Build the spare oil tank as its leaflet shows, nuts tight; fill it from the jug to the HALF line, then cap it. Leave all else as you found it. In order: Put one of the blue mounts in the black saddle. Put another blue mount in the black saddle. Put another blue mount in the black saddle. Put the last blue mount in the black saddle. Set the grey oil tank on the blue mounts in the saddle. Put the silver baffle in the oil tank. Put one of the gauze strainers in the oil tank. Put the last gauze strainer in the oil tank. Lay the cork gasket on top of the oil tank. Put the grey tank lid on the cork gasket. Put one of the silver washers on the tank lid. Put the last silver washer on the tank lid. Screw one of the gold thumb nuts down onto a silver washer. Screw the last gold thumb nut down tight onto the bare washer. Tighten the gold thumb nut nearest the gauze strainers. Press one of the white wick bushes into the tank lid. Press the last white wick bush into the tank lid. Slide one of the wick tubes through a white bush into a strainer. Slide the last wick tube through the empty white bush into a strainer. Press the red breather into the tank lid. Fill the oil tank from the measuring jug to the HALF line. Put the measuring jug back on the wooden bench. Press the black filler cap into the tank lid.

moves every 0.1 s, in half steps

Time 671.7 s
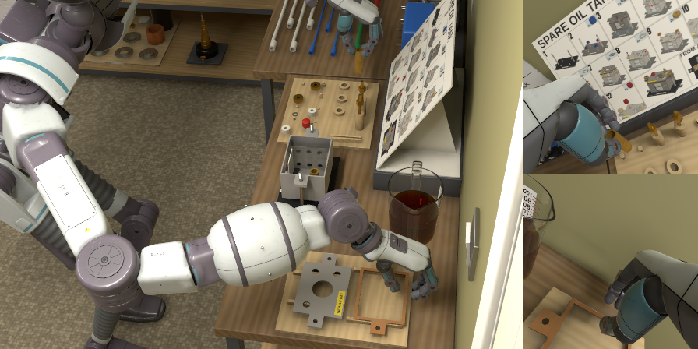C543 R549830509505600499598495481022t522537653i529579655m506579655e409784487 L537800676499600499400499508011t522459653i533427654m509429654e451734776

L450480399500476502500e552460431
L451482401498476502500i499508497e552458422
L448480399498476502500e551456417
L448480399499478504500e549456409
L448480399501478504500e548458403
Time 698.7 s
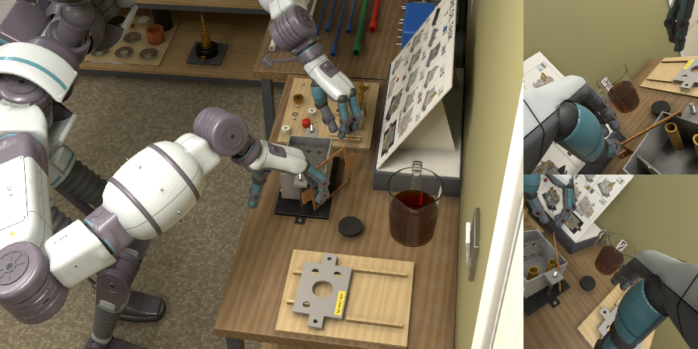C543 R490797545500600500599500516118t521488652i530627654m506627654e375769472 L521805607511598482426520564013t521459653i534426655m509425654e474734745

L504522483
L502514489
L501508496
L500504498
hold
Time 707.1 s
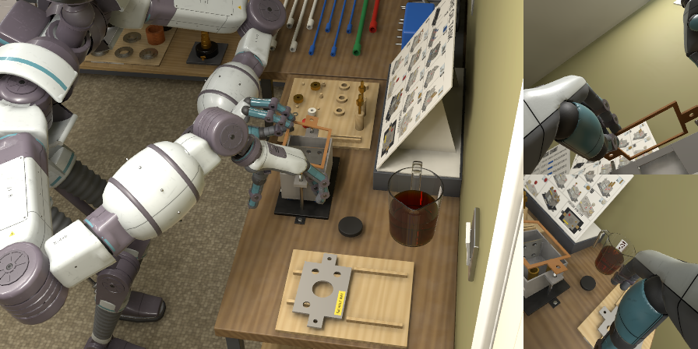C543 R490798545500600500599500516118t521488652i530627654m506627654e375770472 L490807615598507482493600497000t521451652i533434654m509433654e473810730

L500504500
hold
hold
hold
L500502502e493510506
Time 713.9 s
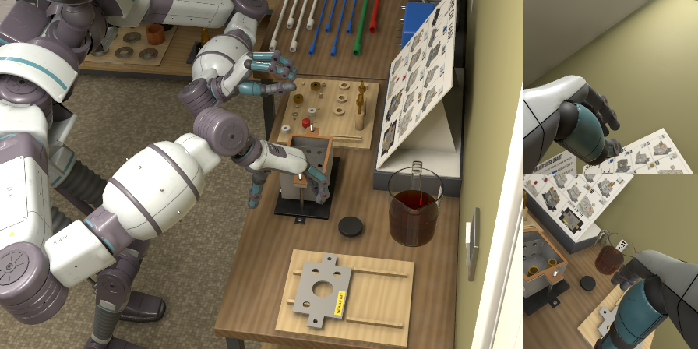C543 R490797545500600500599500516118t521488652i530627654m506627654e375770472 L493783628598510481489599497014t521460654i534425655m509425654e461815750

hold
hold
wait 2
L504502499
L508502498501500504500
L514504497503500505500e508484500
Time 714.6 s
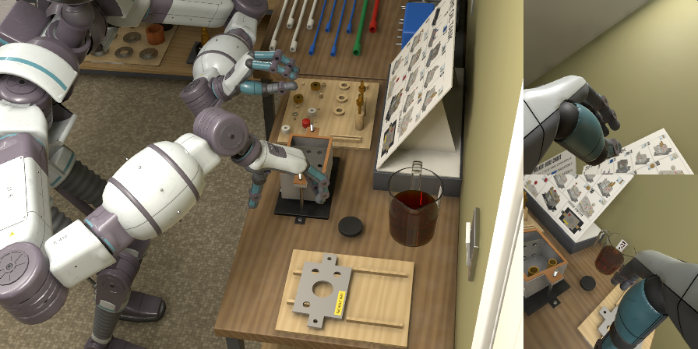C543 R490797546500600500599500516118t521488652i530627654m506627654e375770472 L494783628598510481489599497014t521460654i534425655m509425654e461815750

L518508496506502507500e511474504
L522510497507502511500e512470508
L526512498507502515500e512468508
L531512499507500515500e514462507
L535516500510500518500e514456509
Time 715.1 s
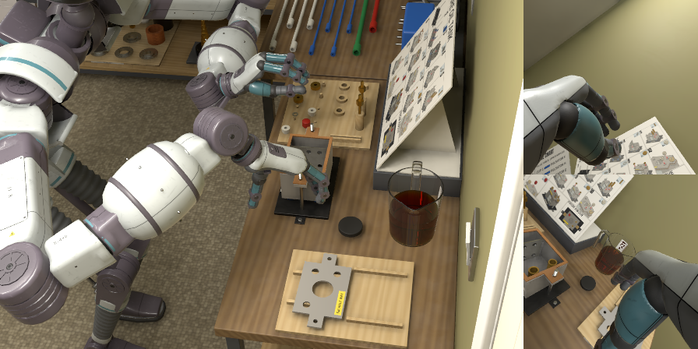C543 R490797546500600500599500516118t521488652i530627654m506627654e375770472 L500786627596521481479598503014t521460654i534425655m509425654e464807752

L537518502511500520500e513454513
L538520506511500522500e513446513
L539520510512498524500e515440513
L540518513513498528500e512436516
L541520519513496530500e510436516
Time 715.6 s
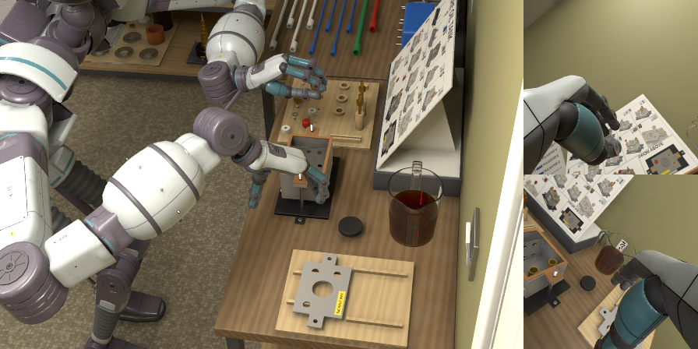C543 R490798546500600500599500516118t521488652i530627654m506627654e375769472 L510793629590541485461591512014t521460654i534425655m509425654e467793755

L539518526511494530500e507434521
L535518529511494530500e504430519
L532514534510492533500e503426520
L529512538508490533500e499428523
L522512542508490535500e495426524
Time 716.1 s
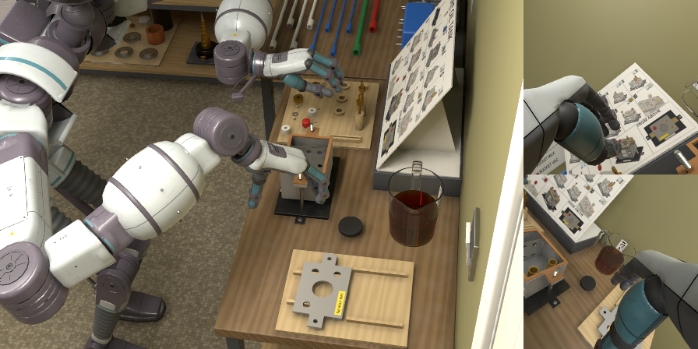C543 R490798545500600500599500516118t521488652i530627654m506627654e375770472 L518798638576564495437576516014t521460654i534425655m509425654e468776760

L517508545506488536500e493424522
L511504549506488536500e488426521
L505500548504486534500e488432517
L499498548502486534500e484432520
L494496546500486535500e481436523
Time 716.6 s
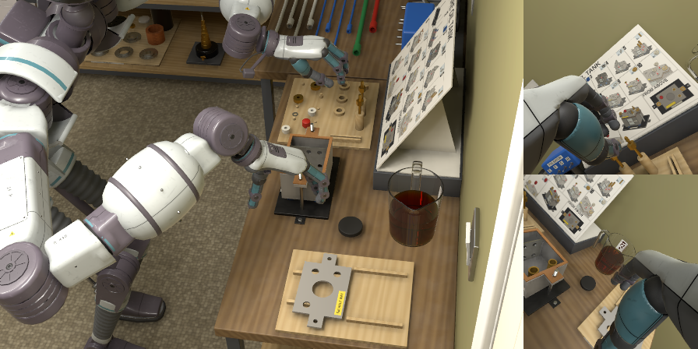C543 R490797545500600500599500516118t521488652i530627654m506627654e375770472 L520801650554584504416553510014t521459654i534425655m509425654e465758765

Re498494498 L488492546499486533500e476442520
Re496490499 L483490543497484531500e478444519
L480486539496486530500e477444516
L477488536496486530500e477452517
L475484532496488528500e475458518
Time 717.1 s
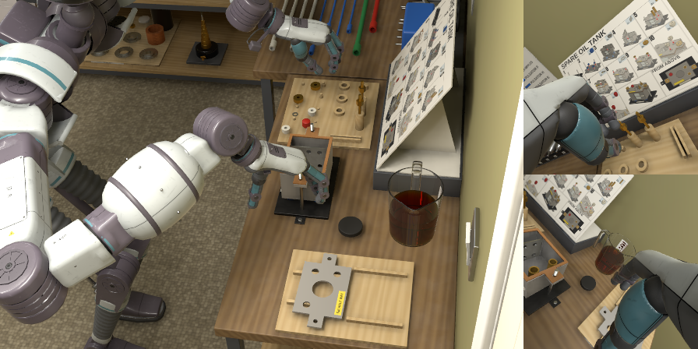C543 R489798546500600500599500516118t521488652i530627654m506627654e375769472 L514800661529596506404529498014t521459654i534425655m509425654e459745771

L473480527496488526500e478458513
L472486523495488524500e481468515
L473484518495490522500e481472515
L475484516494492520500e480474513
L478486513495492515500e484476510
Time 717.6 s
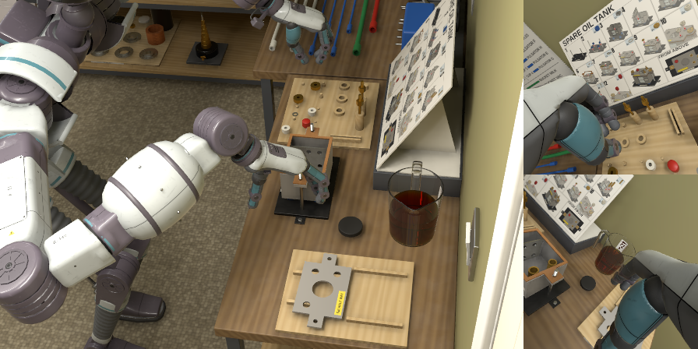C543 R490797545500600500599500516118t521488652i530627654m506627654e375769472 L506795666509600503401509488014t521459654i534425655m509425654e453736775

L482488510497494513500e487482507
L485490507496496511500e489488507
L489492505498496509500e495494503
L495494503e497494503
L496498501498498502500e498496500
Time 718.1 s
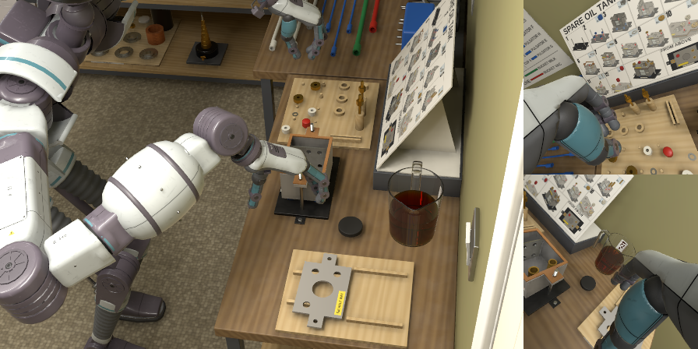C543 R489798546500600500599500516118t521488652i530627654m506627654e375769472 L502793668500600500401500484014t521459654i534425655m509425654e451734776

hold
L500500500500500500500
hold
hold
Lt500503500i500495501m500502499
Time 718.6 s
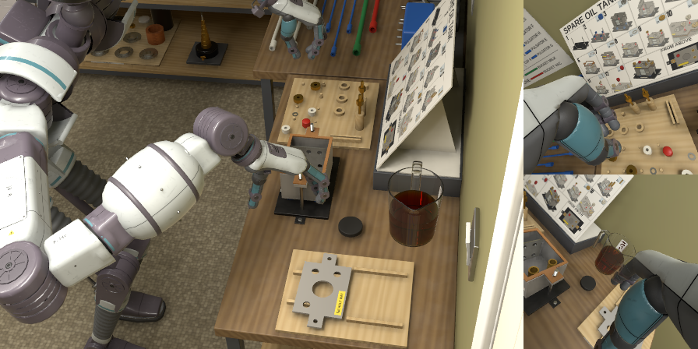C543 R490798546500600500599500516118t521488652i530627654m506627654e375769472 L502793668500600500401500484014t521459654i534425655m509425654e451733776

Lt499516503i498480504m499512488
Lt500535503i495463503m498522466
Lt501541500i491457498m499517456
Lt501537495i493467494m500506460
Li493483495m501501477
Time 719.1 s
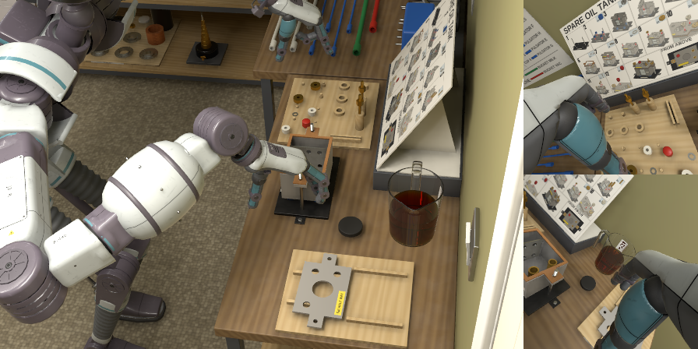C543 R490797546500600500599500516118t521488652i530627654m506627654e375769472 L502793668500600500401500484077t522507654i525375655m507446602e451733776

Lm501501489
Lm501500494
Rt500501500 Lt500499500i499501500m501499496
R512522481500508498500t500499500i500501500m500501500 Lt500496501i500505501
R529550454500518498500t500499500 Lt500494501i500505501
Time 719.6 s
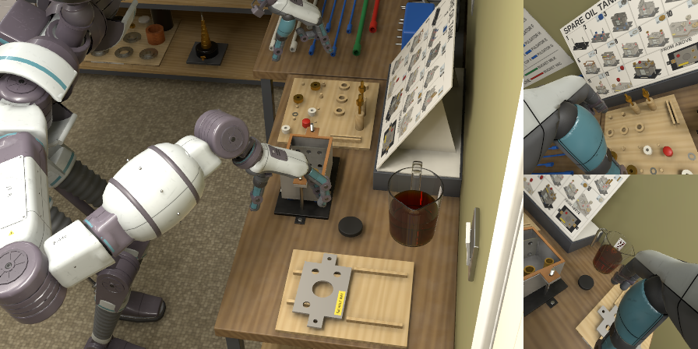C543 R491800543501600500599500512119t521488652i530628654m506628654e375769471 L502793668500600500401500484079t522511653i522378655m509446593e451733776

R538572434500524498500 Li500502500
R541576429500526498500 Lt500492502i500502501m500500498
R539576429500526498500 Lt499498500i499496498m500500499
R540574431500526498500 Lt500496501i500498500
R540574431499526496500 Lt500503499i500495498
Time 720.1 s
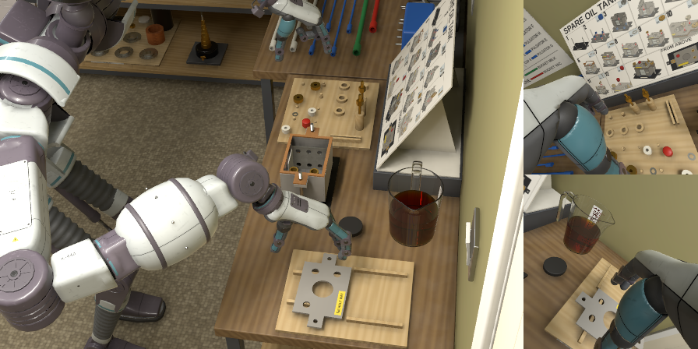C543 R502819526501600500599499490119t521488652i530626655m506628654e374775472 L502793668500600500401500484071t521504654i522380655m509446592e451733776

R540574431499526496500 Lt500501500i500501500
R531556446497520497500e507512503 Lt500493501i500508501m500500498
R516530472498512498500 Lt500501500i500501500m500500501
R506506490 Lt500502499i500497499
R502502498 Lt500503499
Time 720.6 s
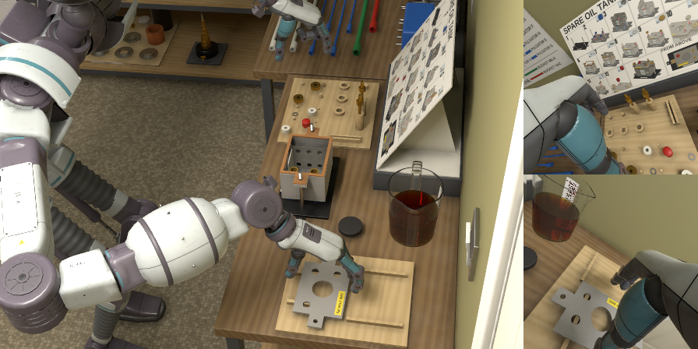C543 R507829517502600500598498478119t521488652i530626655m506628654e375778472 L502793668500600500401500484070t521504654i522381655m509446593e451733776

R500502498
hold
hold
hold
R500516502
R500532502500502500500
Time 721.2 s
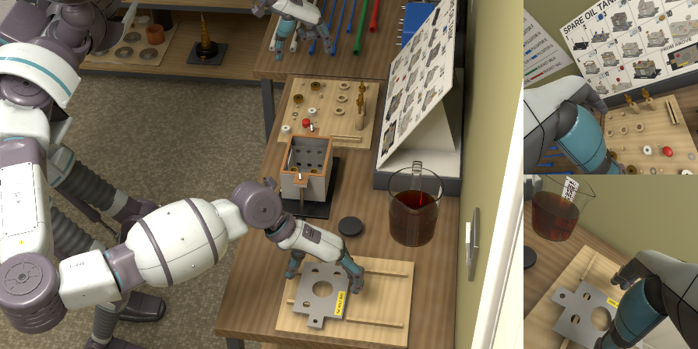C543 R507830517502600499598498478119t521488652i530626655m506628654e375778472 L502793668500600500401500484072t521505653i522379654m509446593e451733776

R500542502
R500536500
R500526500
R500514500
hold
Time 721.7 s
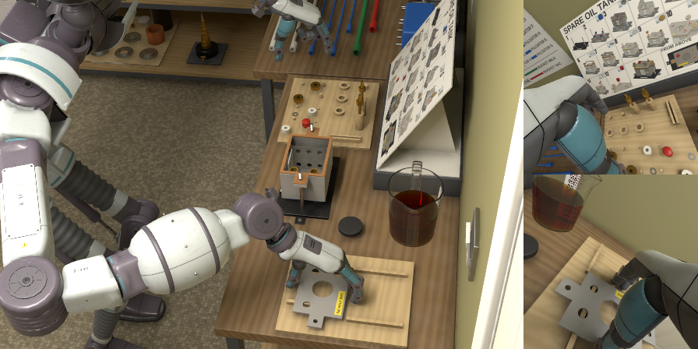C543 R507837517502600499597498477119t521488652i530626655m506628654e375781473 L502793668500600500401500484072t521505653i522379654m509446593e451733776

hold
Rt500503501i501500500m500498500
Rt500506501i500497500m500495500
Ri500497500m500495500
Rt500504500i500500499m500495500
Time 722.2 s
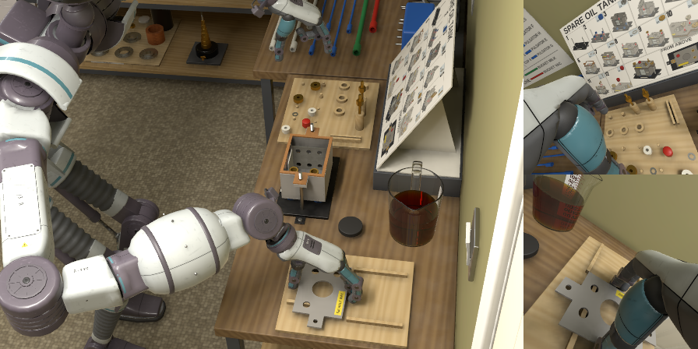C543 R507838517502600499597498477107t521494653i530619657m506623654e375781473 L502793668500600500401500484072t521505653i522379654m509446593e451733776

Rt500504500i500507498m500495500
Rt500504500i500509498m500495500
Rt500499500m500495500
Rm500495500
Rt500508501i500497501m500498500
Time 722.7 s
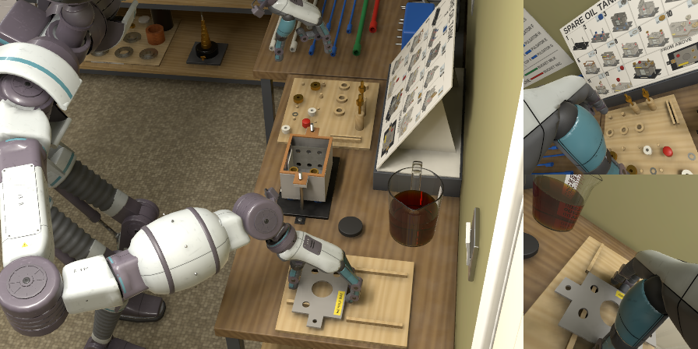C543 R507838517502600499597498477108t521494653i530627654m506617654e375781473 L502793668500600500401500484072t521505653i522379654m509446593e451733776

Rt500518502i500490503m500496500
Rt501525501i500486503m500494500
Rt500520501m500491500
R500498500t500519501i500492502m500489500
R500478500t500519501m500488500
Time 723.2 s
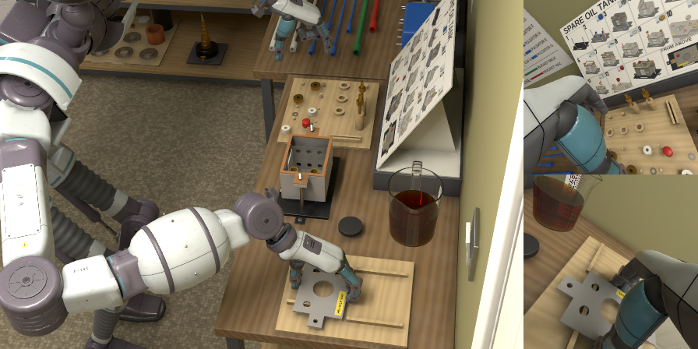C543 R507837517502600499597498477099t522500654i530620656m505619654e375781473 L502793668500600500401500484072t521505653i522379654m509446593e451734776

R500460500
R500458500t499519501m501488500
R500474500
R500488500
hold
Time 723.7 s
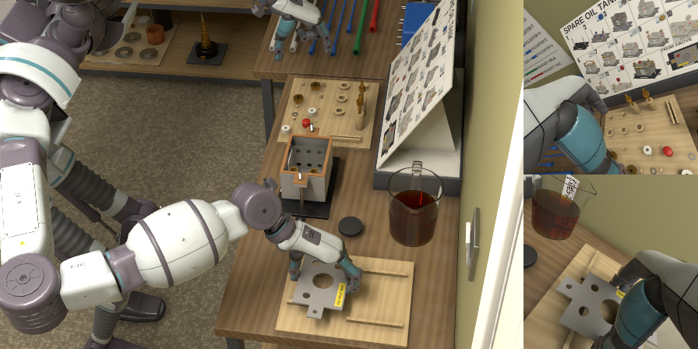C543 R507831517502600499597498477099t522500654i530620656m506619654e375779472 L502793668500600500401500484072t521505653i522379654m509446593e451733776

R500498500
R500498500
hold
hold
R500454500 Lt500499500i500503500
R500410502 Lt500495500i500507500
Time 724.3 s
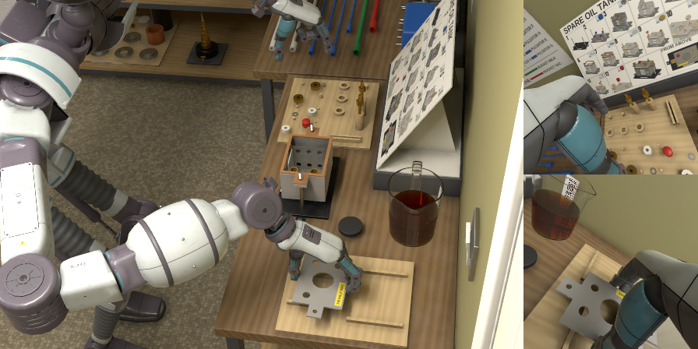C543 R507828517502600499597498477099t522500654i530620657m506619654e375778472 L502793668500600500401500484071t521504653i522380654m509446593e451734776

R499384513e510466498 Lt500492500i500509500
R496398528500506500500e521470501 Lt500490500i500510500
R498426535500528500500 Lt500490500i500510500
R499460541500554500500 Lt500491498i500510494
R501482549500566500500 Lt500490492i501510488
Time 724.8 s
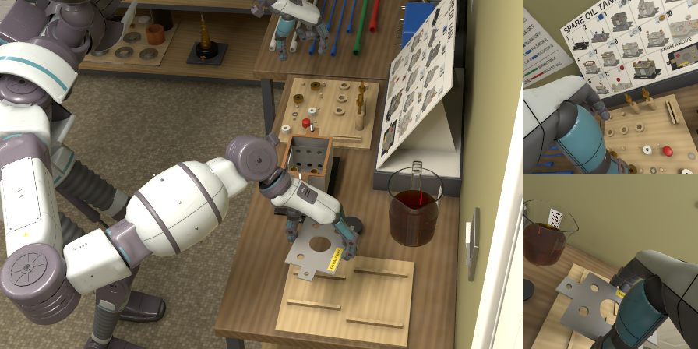C543 R506806523503600499591497459099t522500654i530620657m506619654e383773474 L502793668500600500401500484048t522490653i522397653m509446593e451733776

R501488557500570500500 Lt501490486i502509484
R498494562498570500500 Lt502490482i502508487
R496496564498568500500e607494547 Lt502493488i502509493
R498498554496556501500e592474543 Lt501493494i502510498
R499498541497544503500e572466535 Lt500492498i501510499
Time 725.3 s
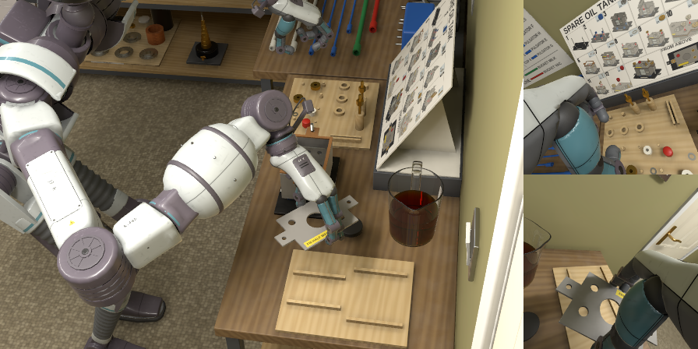C543 R505804537503600498554497416099t522500654i530620657m506619654e406773483 L502793668500600500401500484025t524475634i525413635m509446593e451733776

R500500535498538502500e558462530 Lt500491499i501505500
R498500535500536500500e552430529 Li500505500
R498500537500538500500e551398534 Lt500494500i500504500
R499496539498540502500e550388538 Lt500502500i500501500
R499494541500542502500e552394548 Lt500500499i500504498m500500498e500500500
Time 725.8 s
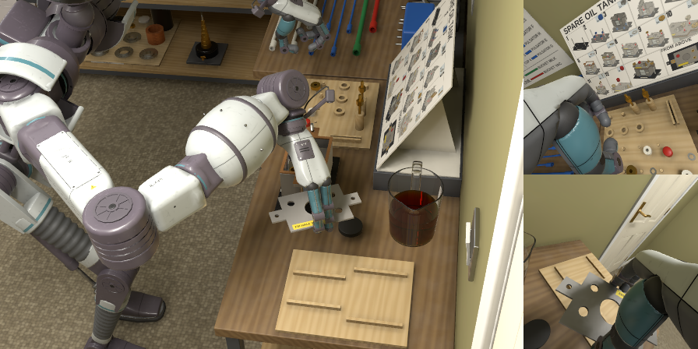C543 R505805545502600497526497404099t522500654i530620657m506619654e419754491 L502793668500600500401500484011t524465633i526421635m509446593e451733776

R499498548500550502500e557396561 Lt500501500i500501500m499500500
R498496556500560500500e562394576 Lt500497500
R496496563498566500500e568402591 Lt500496501m500500501
R497494566498568502500e562416592 Lt500499500i500501500
R499494566500570502500e557424596 Lt501496498i501505498m500500498
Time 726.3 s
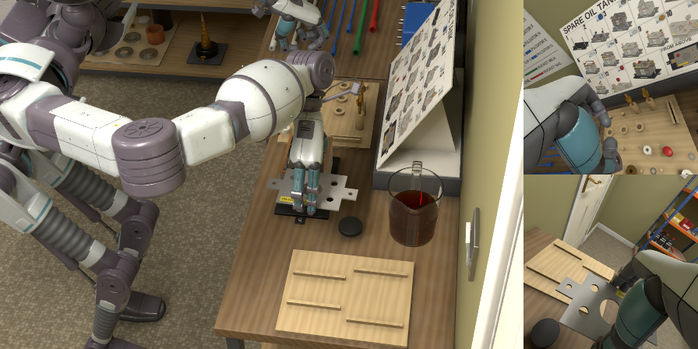C543 R504804560501600496470496405099t522500654i530620657m506619654e434729510 L502793668500600500401500484009t524463633i526422635m509446593e451734776

R499496566500570502500e546426594 Lt500499500i500500501m500499500
R497498566500568500500e538438588 Lt500498500i500501500
R497496566502568500500e534472566 Li500497501m500500501
R496498564502568500500e531502546 Li500498500
R498500564502570502500e529514536
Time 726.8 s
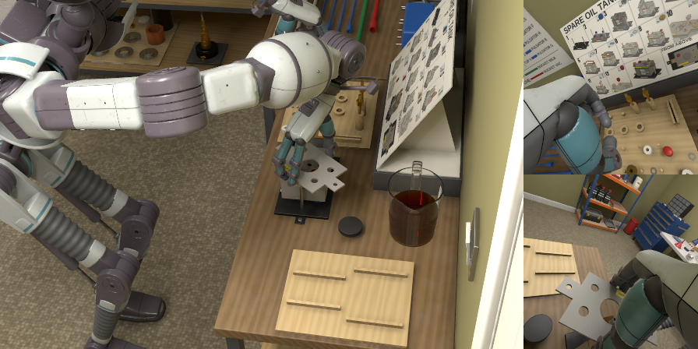C543 R503803577499600495420496440099t522500654i530620657m506619654e444718529 L502793668500600500401500484007t524461633i527423635m508446593e451734776

R498500564502568502500
R499500566502568500500
R497500566502568500500
R496500564504568499500e505508503
R496510554504560499500e504508499
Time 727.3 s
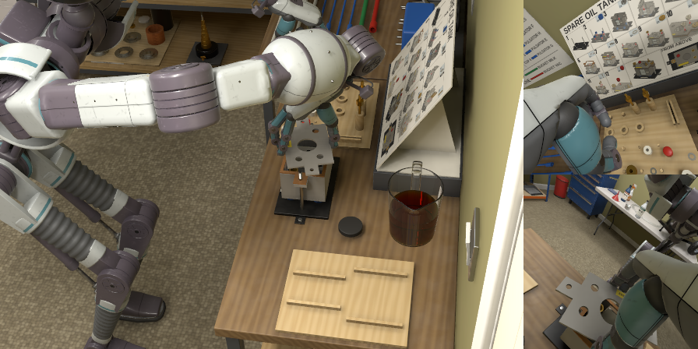C543 R502803593497600496400497496099t522500654i530620657m506619654e448720534 L502793668500600500401500484007t524461633i527422635m508446593e451734776

R497520542504546499500e504522489
R498524527504526501500e505530487
R500522510504510501500
R500514502
R500508500
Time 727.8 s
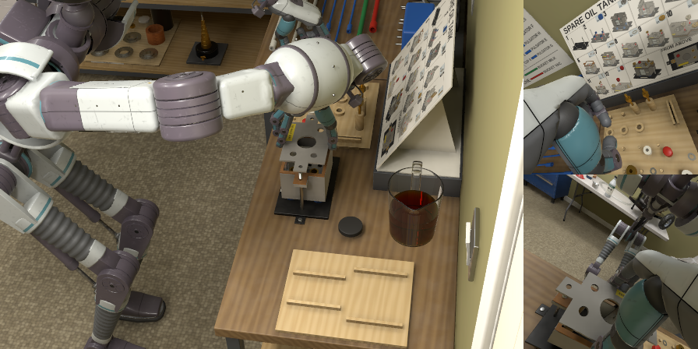C543 R502807598496600497402497518099t522500654i530620657m506619654e449724533 L502793668500600500401500484007t524461633i527422635m508446593e451733776

R498502502
hold
hold
hold
R500504500
R500508500
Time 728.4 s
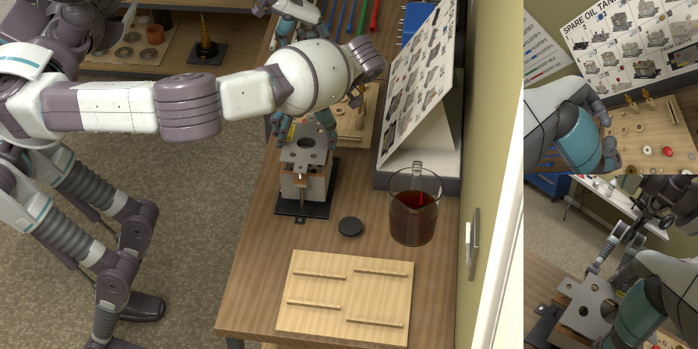C543 R502808599496600498402497518099t522500654i530620657m506619654e449725533 L502793668500600500401500484007t524461633i527422635m508446593e451733776

R500510500500502502500
R500508500
R500508500
R500510500
R500514500
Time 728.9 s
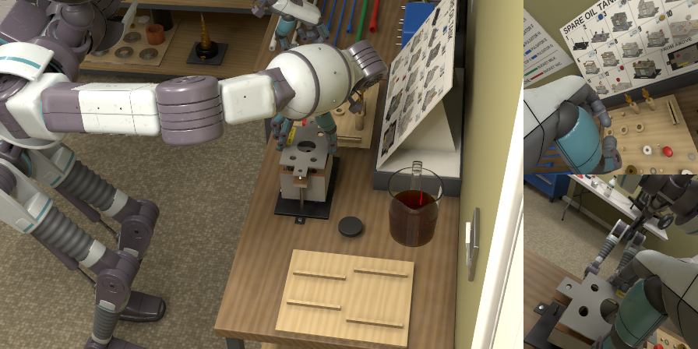C543 R502810599496600498402496519099t522500654i530620657m506619654e450726533 L502793668500600500401500484007t524461633i527422635m508446593e451733776

R500518500
R500522500
R500522500
R500516500
R500508500
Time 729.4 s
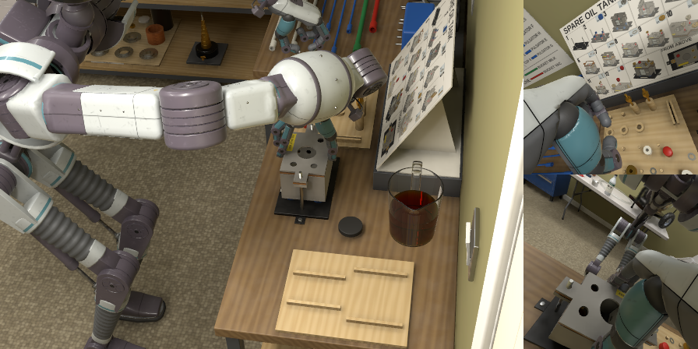C543 R502816599495600498402496519099t522500654i530620657m506619654e451729533 L502793668500600500401500484007t524461633i527422635m508446593e451733776

Rt498519501
R500502498
hold
hold
R500502500t500514501i499495501m501491500
Rt500505500i500498500m500497500
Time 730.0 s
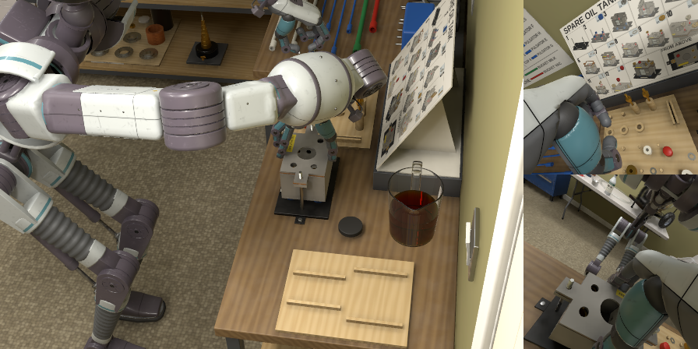C543 R501816599496600498402496519099t521500654i530620656m506619654e451729533 L502793668500600500401500484007t524461633i527422635m508446593e451733776

Rt500499500i500501500m500501500
hold
Ri500501500m500501500
Rt500500501
Rt500497500m500503500
Rt500493499i500502499m500507500
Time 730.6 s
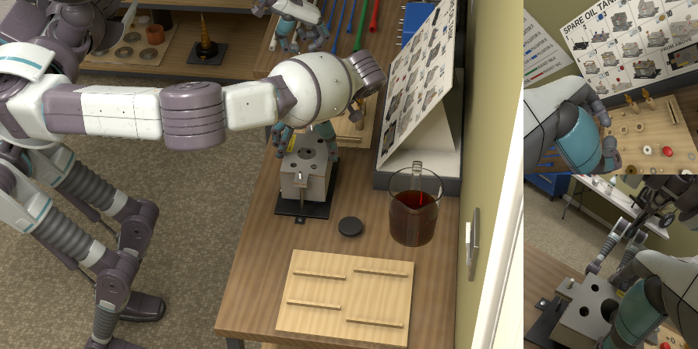C543 R501816599496600498402496519106t520496654i530622656m506623654e451730533 L502793668500600500401500484007t524461633i527422635m508446593e451733776

Rt501493499i500505499
Ri500507498
Rt501498500i500509497
Ri500506498
Ri500503499
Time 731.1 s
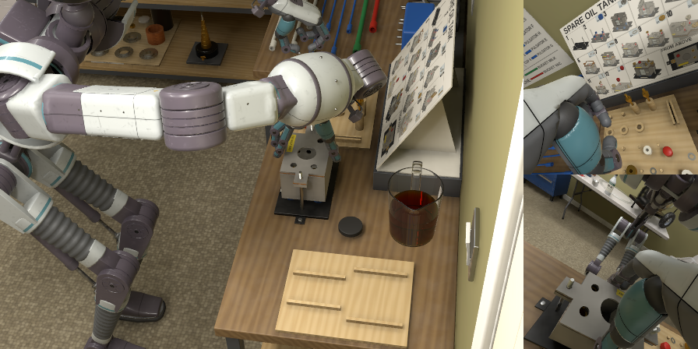C543 R501816599496600498402496519118t521489653i530628654m506628654e451730533 L502793668500600500401500484007t524461633i527422635m508446593e451733776

hold
hold
hold
R500494500i500498501m500499500
R503462497502504502500i500496501
R508434490503510505500i500497501
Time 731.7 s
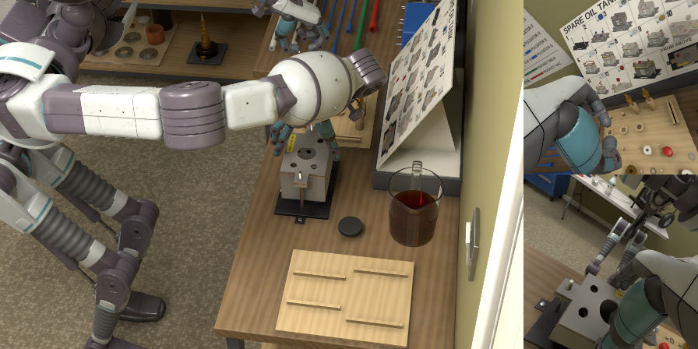C543 R501815599495600498402496519118t521489653i530628654m506627654e450729532 L502793668500600500401500484007t524461633i527422635m508446593e451733776

R513442485507522511500m500499500e492488492
R516474480510534518500
R523494474513542522500
R526498471514544524500
R524500470514544524500
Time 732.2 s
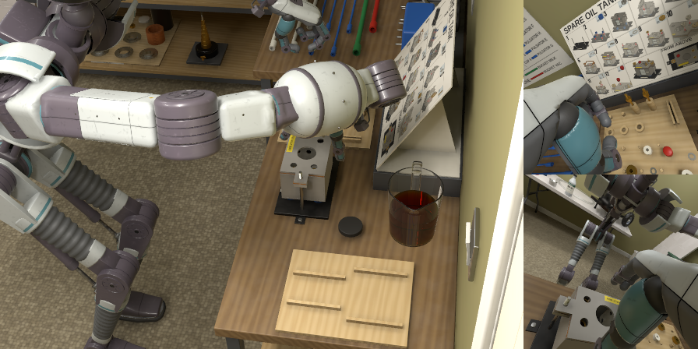C543 R506805594482598510414479546116t521489653i530626655m506626654e448732527 L502793668500600500401500484007t524461633i527422635m508446593e451734776

R520500473513542522500
R520498473513542522500
R520498473513542522500
R522500470513544522500e482528465
R522502470513544522500
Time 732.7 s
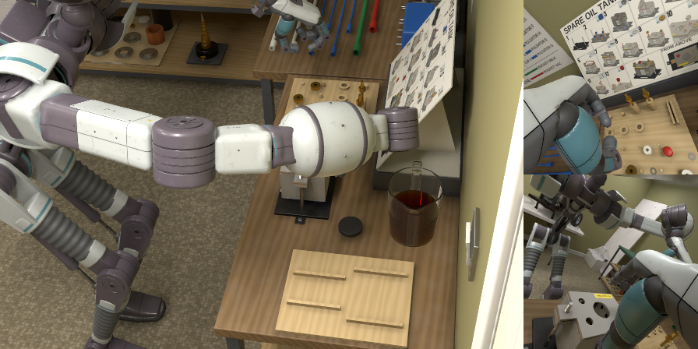C543 R511804588470591530442458570116t521489653i530626655m506626654e445741520 L502793668500600500401500484007t524461633i527422635m508446593e451734776

R520500471513544522500
R518498471515542521500
R518498471515542521500
R518500471515544521500
R519500473513544522500
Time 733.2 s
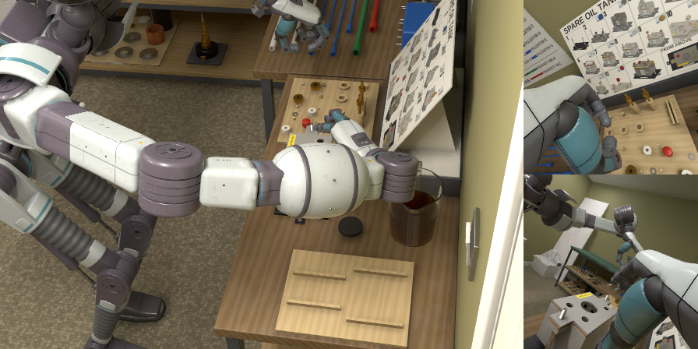C543 R516803581469580552481441579116t521489653i530626655m506626654e438748509 L502793668500600500401500484007t524461633i527422635m508446593e451734776

R518500471513544522500e459514454
R518498471513544520500
R516500472513544520500
R515500474513544522500
R515500476513540520500
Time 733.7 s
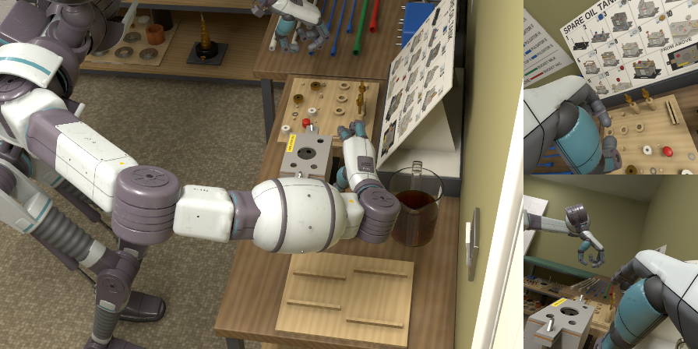C543 R521802575478568570523434571116t521489653i530626655m506626654e427752498 L502793668500600500401500484007t524461633i527422635m508446593e451734776

R509500484509526512500
hold
R500500502
hold
hold
